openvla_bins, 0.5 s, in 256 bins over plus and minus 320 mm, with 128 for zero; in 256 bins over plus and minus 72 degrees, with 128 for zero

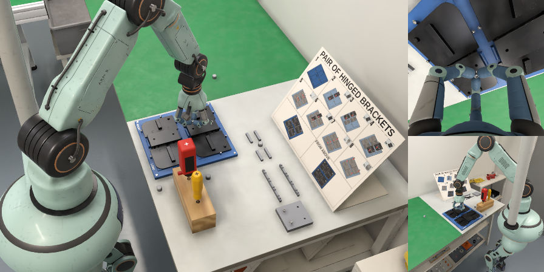R -36 -43 1481, 1 67 74, -77 -47 43, 6, tips 0 -10 132, 10 5 132, -10 5 132. Base. Camera 1927, -1 -67 -74

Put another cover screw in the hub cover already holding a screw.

128 133 133 126 127 130 4 128 128 128 128 128 128 128 128 128 128 128 128
